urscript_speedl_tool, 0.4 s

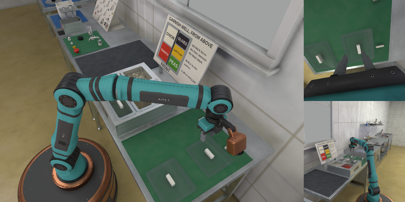R 238 743 512, 0 100 0, 85 0 52, 42. Base. Camera 887, 0 72 70, 100 0 0

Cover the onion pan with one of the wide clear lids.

speedl(in_tool([-0.041, 0.026, 0.163, 0.01, 0.01, 0.00]), a=5)
rq_move(157)
set_base([0.000, 0.000, 0.000])
